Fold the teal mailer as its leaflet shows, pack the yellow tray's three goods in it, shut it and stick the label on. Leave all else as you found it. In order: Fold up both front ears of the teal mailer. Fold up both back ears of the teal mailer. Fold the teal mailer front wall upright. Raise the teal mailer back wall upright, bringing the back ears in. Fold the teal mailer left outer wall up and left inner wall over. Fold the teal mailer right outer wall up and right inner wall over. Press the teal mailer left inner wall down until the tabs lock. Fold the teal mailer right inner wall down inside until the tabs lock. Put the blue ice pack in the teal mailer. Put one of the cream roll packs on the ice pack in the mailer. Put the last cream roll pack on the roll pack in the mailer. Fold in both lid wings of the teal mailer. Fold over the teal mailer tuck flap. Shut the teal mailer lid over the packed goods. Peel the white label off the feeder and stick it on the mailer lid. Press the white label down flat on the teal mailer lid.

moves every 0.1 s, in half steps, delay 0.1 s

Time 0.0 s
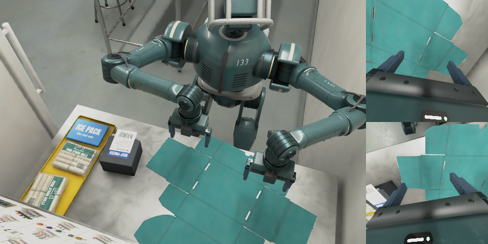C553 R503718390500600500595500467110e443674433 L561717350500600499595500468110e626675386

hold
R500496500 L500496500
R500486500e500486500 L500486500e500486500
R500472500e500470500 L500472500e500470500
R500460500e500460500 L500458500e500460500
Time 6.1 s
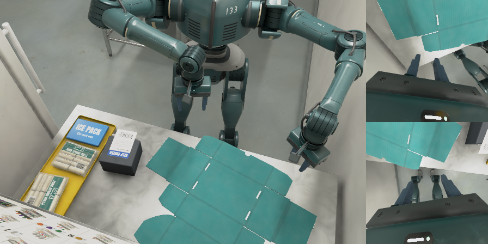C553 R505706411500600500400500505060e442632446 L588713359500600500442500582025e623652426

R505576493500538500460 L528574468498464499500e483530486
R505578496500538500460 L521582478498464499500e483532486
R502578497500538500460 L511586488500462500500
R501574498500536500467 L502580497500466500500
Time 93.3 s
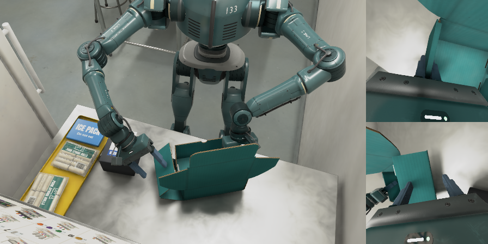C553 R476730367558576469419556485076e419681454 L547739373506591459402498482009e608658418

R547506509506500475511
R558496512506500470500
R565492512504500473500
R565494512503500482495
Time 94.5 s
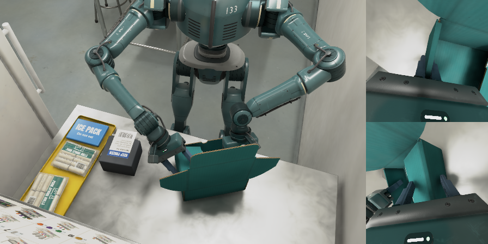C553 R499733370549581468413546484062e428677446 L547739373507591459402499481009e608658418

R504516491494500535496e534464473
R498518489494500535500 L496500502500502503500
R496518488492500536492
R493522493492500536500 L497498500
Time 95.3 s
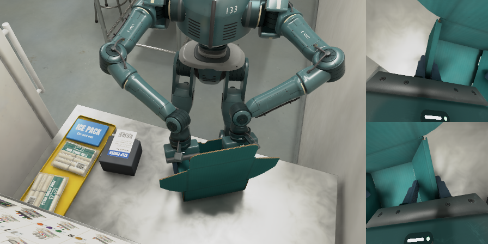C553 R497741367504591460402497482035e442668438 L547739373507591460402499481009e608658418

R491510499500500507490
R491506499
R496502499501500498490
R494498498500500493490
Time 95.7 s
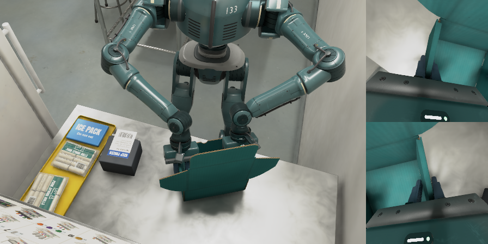C553 R495741366502591460402494482017e442668438 L547739373507591460402499481009e608658418

R498496499501500488491
R497496500503500490492
R500496500501500491495
R501496498500500493495
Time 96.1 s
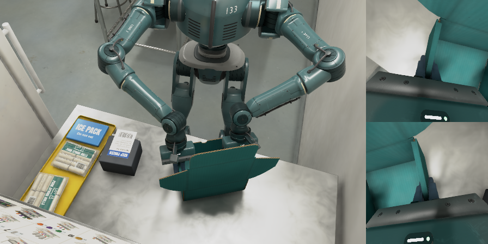C553 R494741366508592460402500481009e439669439 L547739373507591460402499481009e608658418

hold
hold
hold
hold
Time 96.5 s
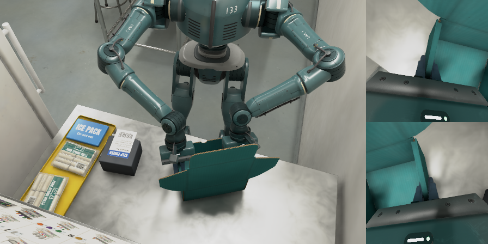C553 R494741366508591460402500481009e439669439 L547739373507591460402499481009e608658418

hold
hold
hold
R502496501
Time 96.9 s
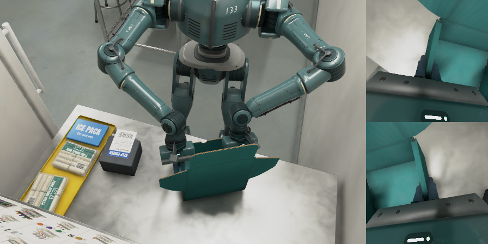C553 R494741366508591460402500481009e439669439 L547739373507591460402499481009e608658418

hold
hold
hold
R498508499499500504500
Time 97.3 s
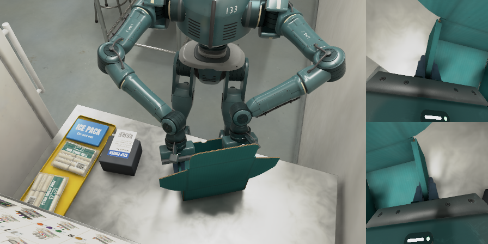C553 R494740366507591460402500481009e439668439 L547739373507591460402499481009e608658418

R494516498498502513510
R490520500497502518505
R493520500497500518500
R496520499497500510500
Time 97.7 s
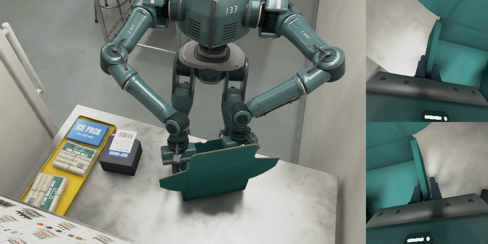C553 R494743366499591459402491481015e443668437 L547739373507591460402499481009e608658418

R494526498
R494530501
R494534501
hold
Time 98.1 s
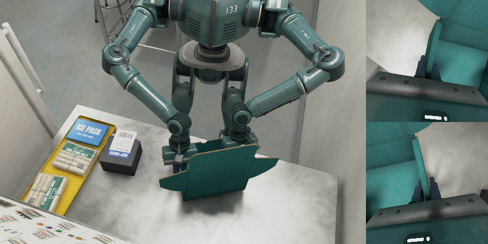C553 R494743366499591459402490481015e443669437 L547739374507591460402499481009e608659418

hold
hold
R496524499499502502518
R497516500498502499500
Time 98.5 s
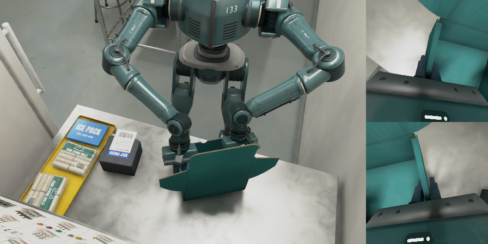C553 R494743366499592460402491481016e443669437 L547739374507591460402499481009e608659418

R500506500498500496500
R503496500497500490500
R503488500496500488500
R503484500498500489500
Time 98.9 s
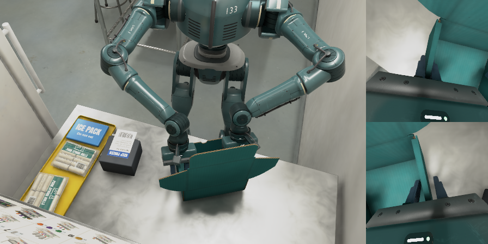C553 R494742366505592460402497482033e441669438 L547739373507591460402499481009e608658418

R503488500500500493500
R501496498500500497500
hold
R499500502
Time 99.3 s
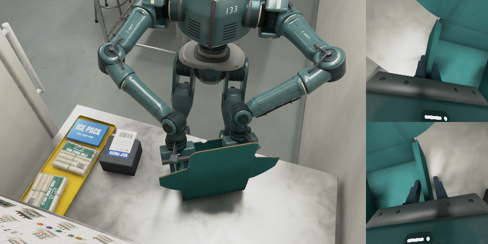C553 R495741366508591460402500482033e440669439 L547739373506591460402498481009e608658418

hold
R500494500 L500500500500500500535
R500466500
R500432500e493458503 Le500500500
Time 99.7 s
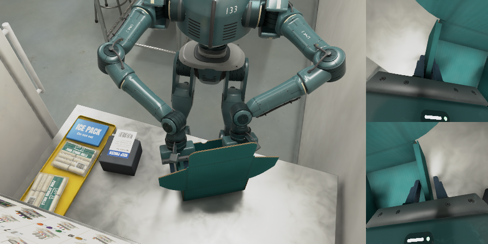C553 R495738366508591460402500482033e439667439 L547739373506591460402498481022e608658418

R500416503
R496418502500500500540 L502494501
R467430501500500500540 L500464500
R433446501502500501540 L498430499
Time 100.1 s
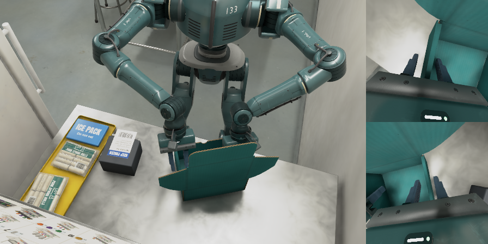C553 R492720366507591460402500482043e435658441 L547736373506591460402498481044e609657419

R410468499501500498540 L498416499e512454511
R399488497500498500540 L500414503e511452513
R397500503502492501540 L508420520
R399504511502486501540 L518428540
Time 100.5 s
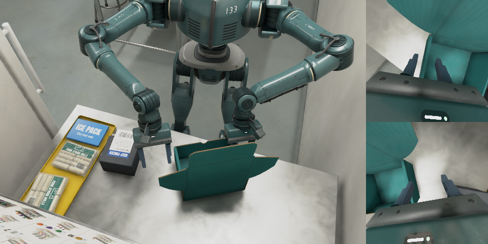C553 R470716367508592461402500479079e423657449 L547717375506591460402498481044e613647422

R403504526503478502500 L541448549501500498500
R405504540502470504500 L563464550
R408506550502466504500 L577476547
R414508559505466503500 L581482545500498497500
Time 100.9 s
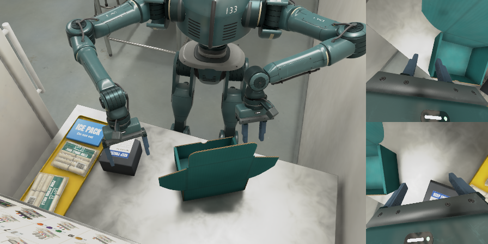C553 R449717375514593465408499460110e410660462 L560708386506591460402498482044e627643430

R419506562505466503500 L579486544e573504557
R418508567504466505500 L573488542e568504560
R423508570504466505500 L545494527
R423508573505466503500e470502567 L516498509
